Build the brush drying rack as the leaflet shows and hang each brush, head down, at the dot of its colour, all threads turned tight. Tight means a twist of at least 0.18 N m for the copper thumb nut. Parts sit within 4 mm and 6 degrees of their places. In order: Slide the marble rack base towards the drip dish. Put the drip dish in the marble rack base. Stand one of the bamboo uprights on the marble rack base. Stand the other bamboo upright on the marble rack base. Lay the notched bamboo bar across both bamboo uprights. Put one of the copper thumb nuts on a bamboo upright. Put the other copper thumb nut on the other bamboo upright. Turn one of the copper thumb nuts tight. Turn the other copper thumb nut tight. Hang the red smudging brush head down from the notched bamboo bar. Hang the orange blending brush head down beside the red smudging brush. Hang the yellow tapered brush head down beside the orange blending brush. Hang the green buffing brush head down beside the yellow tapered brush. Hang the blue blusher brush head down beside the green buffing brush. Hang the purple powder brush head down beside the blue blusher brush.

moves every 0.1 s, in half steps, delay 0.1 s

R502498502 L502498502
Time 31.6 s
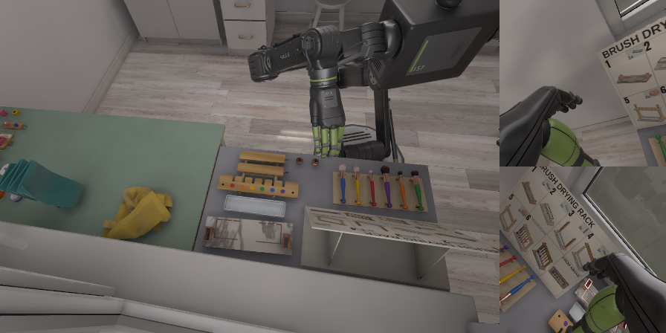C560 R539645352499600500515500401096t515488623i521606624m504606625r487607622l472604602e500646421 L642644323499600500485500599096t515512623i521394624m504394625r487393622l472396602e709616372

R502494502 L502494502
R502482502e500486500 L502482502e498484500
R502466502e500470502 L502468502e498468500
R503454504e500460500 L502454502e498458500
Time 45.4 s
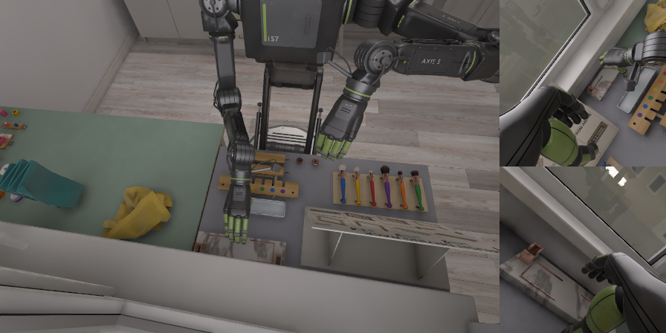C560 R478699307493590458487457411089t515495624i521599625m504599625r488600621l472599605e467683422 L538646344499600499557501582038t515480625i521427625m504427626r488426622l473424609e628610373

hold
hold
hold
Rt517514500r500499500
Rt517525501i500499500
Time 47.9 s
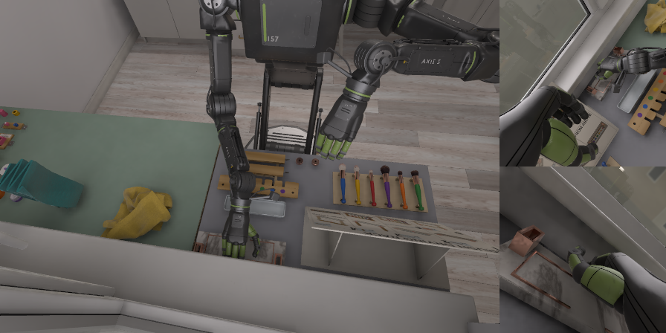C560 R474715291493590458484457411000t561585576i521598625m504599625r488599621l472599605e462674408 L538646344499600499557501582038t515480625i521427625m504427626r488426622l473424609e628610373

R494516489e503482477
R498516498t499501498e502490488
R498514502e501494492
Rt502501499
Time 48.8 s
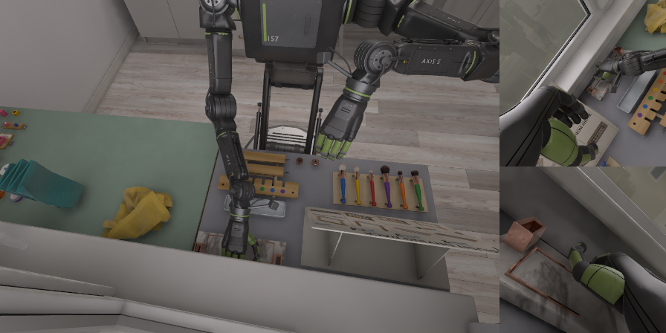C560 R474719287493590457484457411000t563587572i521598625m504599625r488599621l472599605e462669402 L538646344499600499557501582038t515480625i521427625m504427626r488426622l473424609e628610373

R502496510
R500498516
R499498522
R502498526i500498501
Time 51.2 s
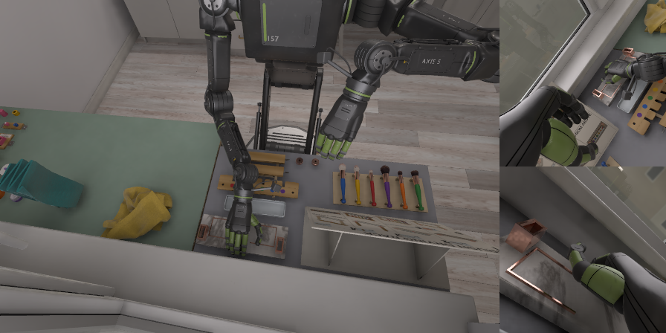C560 R476718301492590458483457411000t563587572i521596626m503598626r486597623l472598606e458679416 L538646344499600499557501582038t515480625i521427625m504427626r488426622l473424609e628610373

R500474514t499500500i500500499r501503498
R502464528i501504498m501500500r501501500
R506458540i501507498e478510528
R506464542t499500500i501504500
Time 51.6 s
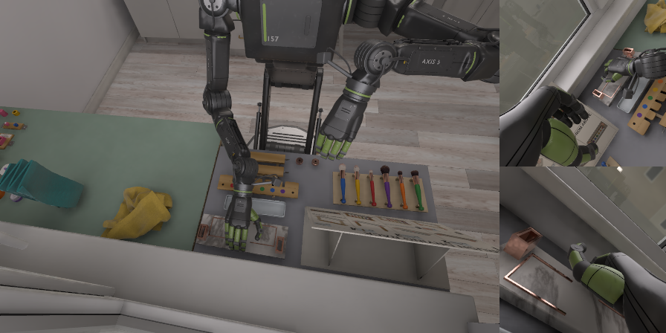C560 R476713305492590458483457411000t563587572i521597625m504599625r487599621l472598606e456680419 L538646344499600499557501582038t515480625i521427625m504427626r488426622l473424609e628610373

R503474536i500501501e481506521
R504486524t499500499e483500511
Re490498502
R500496502t501500500
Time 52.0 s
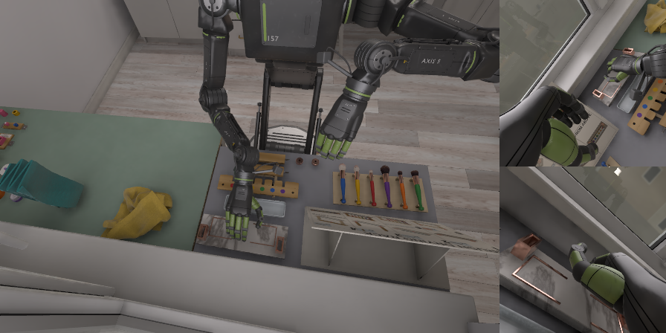C560 R478708312492590458483457411000t561587572i521599626m504598625r487599622l472598606e452681423 L538646344499600499557501582038t515480625i521427625m504427626r488426622l473424609e628610373

hold
Rt502500501
R499490504t509484515i500486500m500486500r500487500l501490503
R499478508t505463533
R500468516502500500500t483445544r500489500e486496498
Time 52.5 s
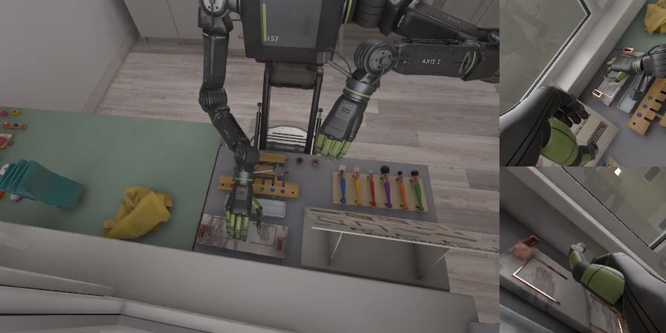C560 R478707312492590458483457411000t568579580i521591626m504591626r487592622l472591608e451681423 L538646344499600499557501582038t515480625i521427625m504427626r488426622l473424609e628610373

R504460524506500499500t451444538l501499500e472490492
R508466529514500496500t451458521i500499500l500502499e474486488
R511482533521500495500t468475507l501499500e488490486
R513496534527500494500t486488500e500494486
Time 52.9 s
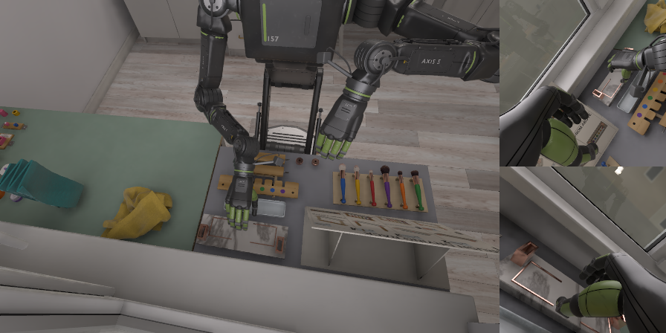C560 R479701316493593463483462409049t530521624i521585626m504585625r487585622l473583610e447679422 L538646344499600499557501582038t515480625i521427625m504427626r488426622l473424609e628610373

R516506536531500493500l500505499e501490480
R518510536533500493500t498498499l499507498e494484475
R515510534532500495500t498499500l499506498e492484475
R510510529526500496500t499500500e499490482
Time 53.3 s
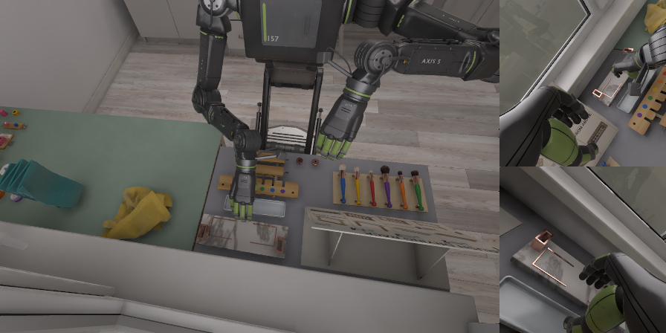C560 R483703326498599487481487403060t516509624i521585626m504585625r487585622l473584611e446677417 L538646344499600499557501582038t515480625i521427625m504427626r488426622l473424609e628610373

R507506519517500495500
R506502511510500497500
R501500506504500499500
R498498502
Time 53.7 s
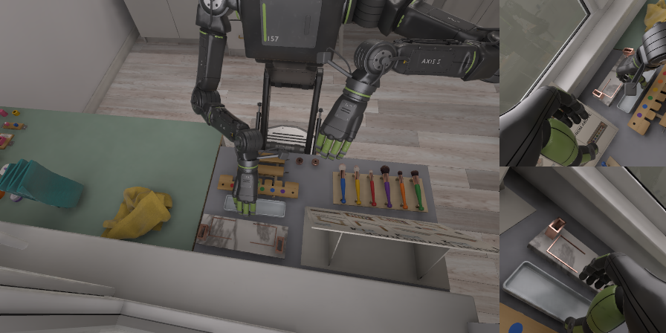C560 R485704330500600498481499402060t515509625i521585626m504585625r487585622l473583611e447676416 L538646344499600499557501582038t515480625i521427625m504427626r488426622l473424609e628610373

hold
hold
hold
R498506502
R498516502
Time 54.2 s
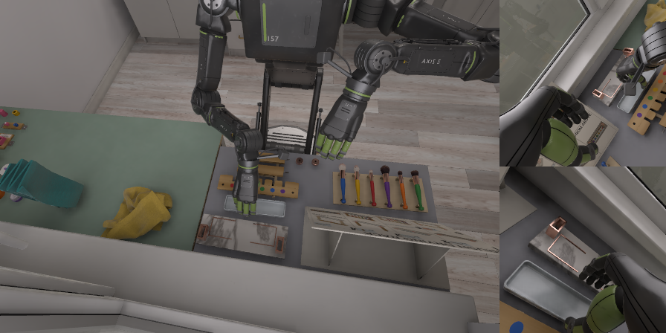C560 R485704330500600499481499402060t515510625i521585626m504585625r487585622l473583611e447676416 L538646344499600499557501582038t515480625i521427625m504427626r488426622l473424609e628610373

R498526502
R501530504
R501532504
R500526502500500500500
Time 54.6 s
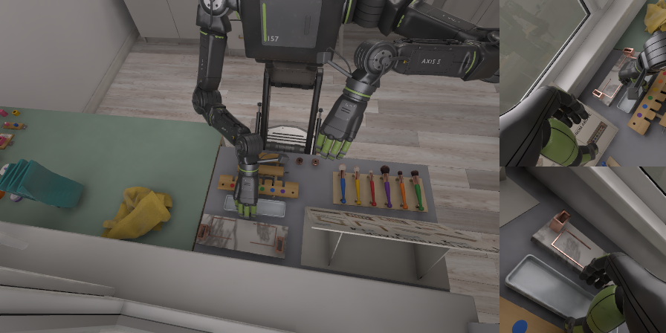C560 R485710330500600499481499402060t515510625i521585626m504585625r487585622l473583611e447677417 L538646344499600499557501582038t515480625i521427625m504427626r488426622l473424609e628610373

R498518502
R498510502
R498504502
hold
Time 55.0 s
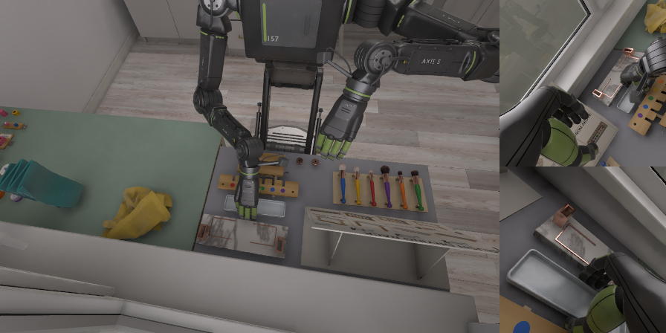C560 R485714330500600499481499402060t515510624i521585626m504584625r487585622l473583611e448678419 L538646344499600499557501582038t515480625i521427625m504427626r488426622l473424609e628610373

hold
Rt500505500i500496500m500495500r500495500l499503498
Rl499503498
Ri500496500m500495500r500495500l499503498
Rt500499500i500495500m499500500r500495500l499503498
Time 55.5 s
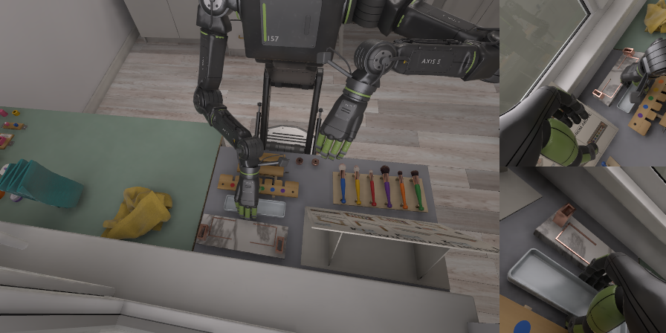C560 R485714330500600499481499402054t515512625i521581626m504581625r487581622l473583611e448678419 L538646344499600499557501582038t515480625i521427625m504427626r488426622l473424609e628610373

Rr500495500l499503498
Rt500505500i500498500m500498500r500499500l499499498
Rt500518498i500495499m501495499r501498499l499495498
Rt501529495i499489498m501492498r501497499
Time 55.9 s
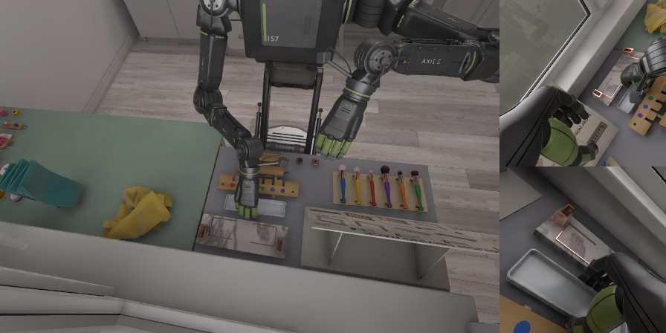C560 R485714330500600499481499402054t516511625i521579626m504580625r487579622l473581611e448678419 L538646344499600499557501582038t515480625i521427625m504427626r488426622l473424609e628610373

R498494502t502530493i499486497m500492498
R498486502t501530493i499484497m500490498l500498500
R498474498500500500500l500498500
R495464493
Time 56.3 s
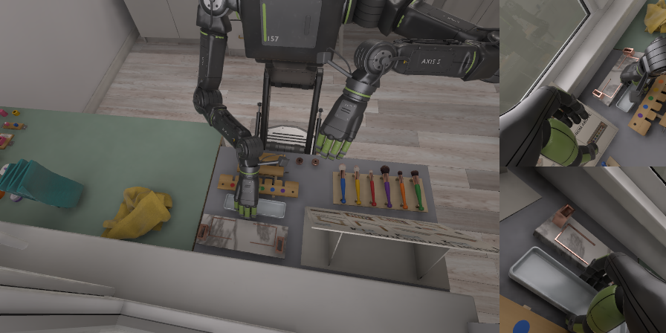C560 R485713330500600500481500402050t516514624i520580625m504580625r488579622l472577609e448678419 L538646344499600499557501582038t515480625i521427625m504427626r488426622l473424609e628610373

R489460481
R482462464
R474474451500502500500
R469488442
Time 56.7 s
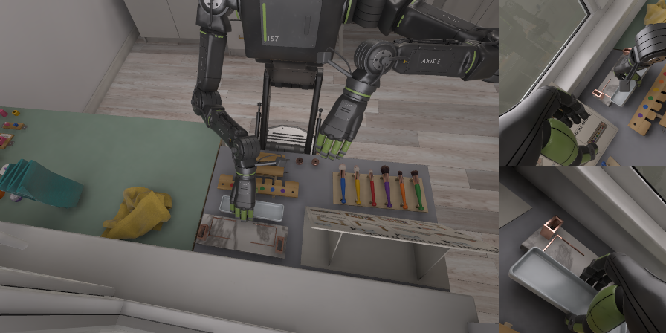C560 R482705324500600499481500402050t516514624i520580625m504580625r488579622l472575609e447675414 L538646344499600499557501582038t515480625i521427625m504427626r488426622l473424609e628610373

R469498440
R471502446
R477504457498502500500
R483502470
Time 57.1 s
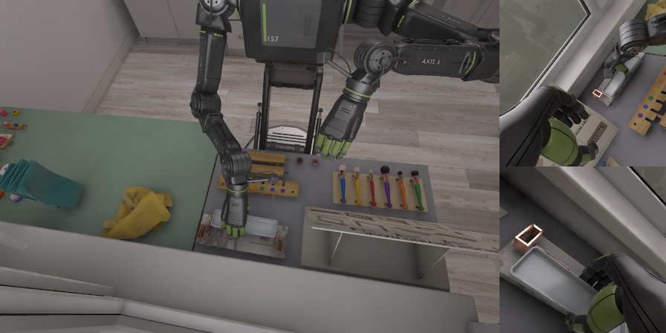C560 R476706310500600500480500402050t516514624i520580625m504580625r488579622l472575609e449669404 L538646344499600499557501582038t515480625i521427625m504427626r488426622l473424609e628610373

R490498485
hold
R498498502t499529493i500483497
R498498502
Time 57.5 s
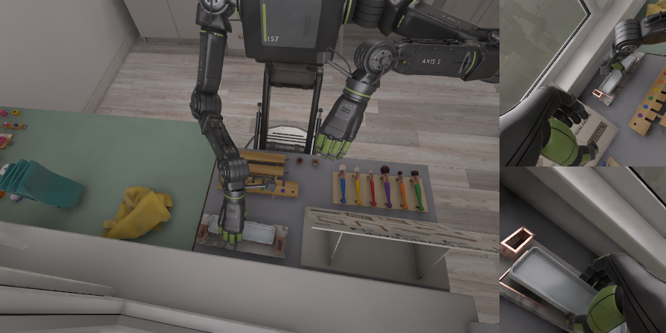C560 R475706308500600499480499402050t516514624i521580625m504580625r488579622l472575609e450668403 L538646344499600499557501582038t515480625i521427625m504427626r488426622l473424609e628610373

hold
R500498502
R500502502500498500500
R501508504502496502500
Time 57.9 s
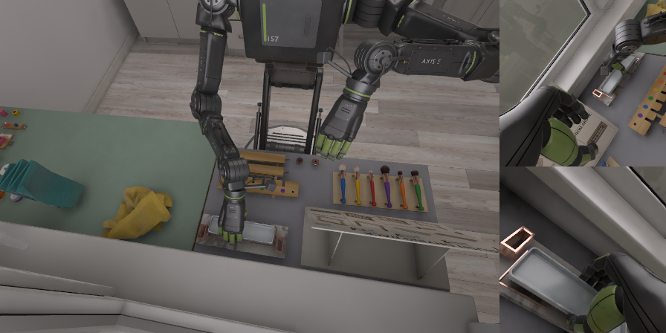C560 R475707308500600499480499402050t515514624i521579625m504580625r488579622l472575609e450668403 L538646344499600499557501582038t515480625i521427625m504427626r488426622l473424609e628610373

R501512504
R500510502500498500500
R500508502
hold
